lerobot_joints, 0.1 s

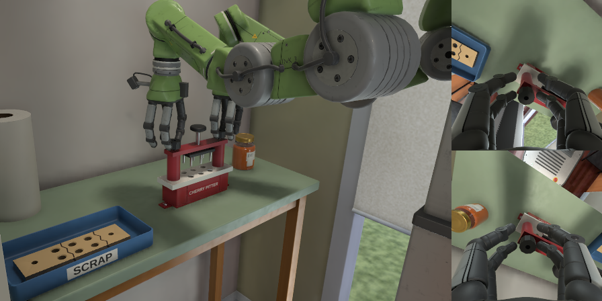R joints -26 -13 64 65 113 156 20, 447 -20 967, 0 0 -100, -49 87 0, 34, tips 18 -25 146, 18 25 146, -18 25 147, -18 -26 146. L joints -8 -23 86 45 128 137 -105, 480 143 967, 0 0 -100, 48 -87 0, 34, tips 18 25 147, 18 -25 146, -18 -25 146, -18 25 147. Torso joints 774. Base. Camera -201 660 1246, 65 -68 -33, -71 -70 6
{"right_j1.pos": -26.0, "right_j2.pos": -13.3, "right_j3.pos": 64.4, "right_j4.pos": 64.7, "right_j5.pos": 113.2, "right_j6.pos": 155.7, "right_j7.pos": 20.2, "right_grip.pos": 27, "right_thumb_x.pos": 18.4, "right_thumb_y.pos": -25.4, "right_thumb_z.pos": 146.2, "right_index_x.pos": 18.4, "right_index_y.pos": 24.6, "right_index_z.pos": 146.4, "right_middle_x.pos": -18.4, "right_middle_y.pos": 25.3, "right_middle_z.pos": 146.7, "right_ring_x.pos": -18.4, "right_ring_y.pos": -25.9, "right_ring_z.pos": 146.4, "left_j1.pos": -8.0, "left_j2.pos": -23.4, "left_j3.pos": 86.2, "left_j4.pos": 45.0, "left_j5.pos": 127.9, "left_j6.pos": 137.1, "left_j7.pos": -104.9, "left_grip.pos": 27, "left_thumb_x.pos": 18.5, "left_thumb_y.pos": 25.1, "left_thumb_z.pos": 146.7, "left_index_x.pos": 18.4, "left_index_y.pos": -24.7, "left_index_z.pos": 146.4, "left_middle_x.pos": -18.4, "left_middle_y.pos": -25.5, "left_middle_z.pos": 146.5, "left_ring_x.pos": -18.4, "left_ring_y.pos": 25.3, "left_ring_z.pos": 146.8, "t1.pos": 774.0, "forward.pos": 0.0, "left.pos": 0.0, "turn_left.pos": 0.0}

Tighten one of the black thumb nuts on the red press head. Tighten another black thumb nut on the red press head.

{"right_j1.pos": -26.0, "right_j2.pos": -13.4, "right_j3.pos": 64.5, "right_j4.pos": 64.7, "right_j5.pos": 113.2, "right_j6.pos": 155.7, "right_j7.pos": 20.1, "right_grip.pos": 28, "right_thumb_x.pos": 18.4, "right_thumb_y.pos": -25.7, "right_thumb_z.pos": 146.2, "right_index_x.pos": 18.4, "right_index_y.pos": 25.3, "right_index_z.pos": 146.5, "right_middle_x.pos": -18.4, "right_middle_y.pos": 25.8, "right_middle_z.pos": 146.8, "right_ring_x.pos": -18.4, "right_ring_y.pos": -26.0, "right_ring_z.pos": 146.4, "left_j1.pos": -8.0, "left_j2.pos": -23.6, "left_j3.pos": 86.3, "left_j4.pos": 45.1, "left_j5.pos": 127.9, "left_j6.pos": 137.2, "left_j7.pos": -104.8, "left_grip.pos": 27, "left_thumb_x.pos": 18.5, "left_thumb_y.pos": 24.8, "left_thumb_z.pos": 146.4, "left_index_x.pos": 18.4, "left_index_y.pos": -24.8, "left_index_z.pos": 145.9, "left_middle_x.pos": -18.4, "left_middle_y.pos": -25.6, "left_middle_z.pos": 146.7, "left_ring_x.pos": -18.4, "left_ring_y.pos": 25.9, "left_ring_z.pos": 146.9, "t1.pos": 774.0, "forward.pos": 0.0, "left.pos": 0.0, "turn_left.pos": 0.0}
